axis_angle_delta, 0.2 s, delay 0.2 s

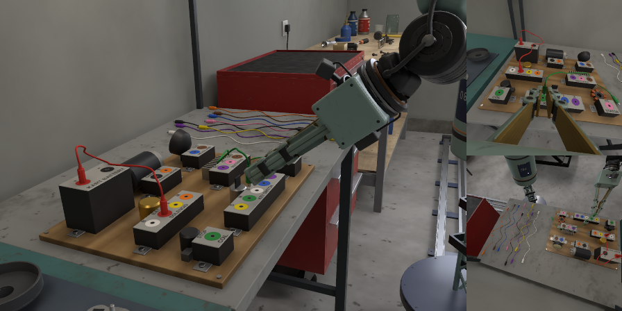R 831 338 106, 63 -46 -62, -60 -80 -2, 11. Base. Camera 1008 1030 397, -17 -92 -34, -98 20 -5

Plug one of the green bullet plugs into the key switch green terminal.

position: 0.0 0.0 -0.9; rotation: 0.67 -0.14 0.73 0.7; gripper: 0.1
base: 0.0 0.0 0.0
